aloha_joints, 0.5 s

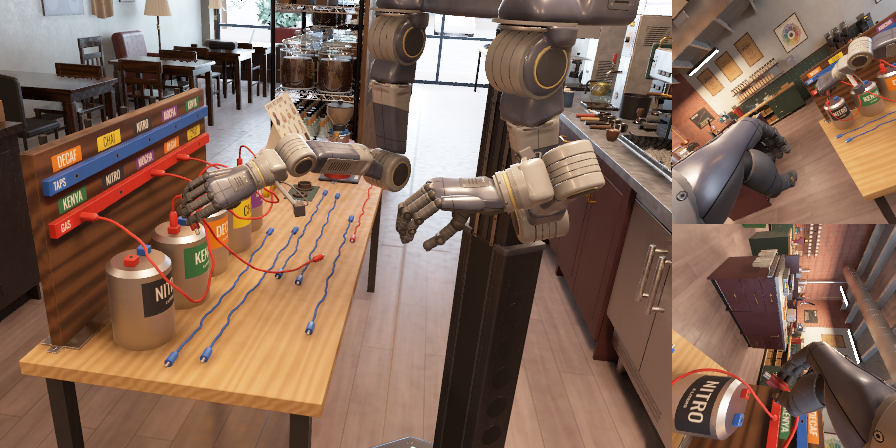R joints -15 3 -5 99 -27 -38 -27, 556 -125 311, 64 -48 -60, 70 69 18, 12, tips 16 34 124, 20 62 126, 4 61 126, -13 53 122, -28 56 109. L joints 1 -19 63 129 86 -98 -57, 291 269 397, 37 -31 -88, -78 41 -47, 26, tips 15 -26 124, 21 -67 126, 4 -67 125, -12 -68 122, -28 -69 110. Torso joints 826. Base. Camera 742 943 734, -39 -84 -37, -91 40 4
[0.012, -0.330, 1.106, 2.246, 1.493, -1.715, -0.991, 0.27, 0.015, -0.026, 0.124, 0.021, -0.067, 0.126, 0.004, -0.067, 0.125, -0.012, -0.068, 0.122, -0.028, -0.069, 0.110, -0.260, 0.056, -0.089, 1.725, -0.478, -0.665, -0.476, 0.12, 0.016, 0.034, 0.124, 0.020, 0.062, 0.126, 0.004, 0.061, 0.126, -0.013, 0.053, 0.122, -0.028, 0.056, 0.109, 0.826, 0.000, 0.000, 0.000]

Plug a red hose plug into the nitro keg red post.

[0.013, -0.331, 1.106, 2.246, 1.494, -1.715, -0.992, 0.27, 0.015, -0.026, 0.124, 0.021, -0.067, 0.126, 0.004, -0.068, 0.125, -0.012, -0.068, 0.121, -0.028, -0.070, 0.110, -0.080, 0.242, -0.073, 1.529, -0.124, -0.543, -1.067, 0.01, 0.018, 0.056, 0.116, 0.021, 0.047, 0.121, 0.004, 0.052, 0.122, -0.013, 0.053, 0.122, -0.028, 0.056, 0.109, 0.826, 0.000, 0.000, 0.000]
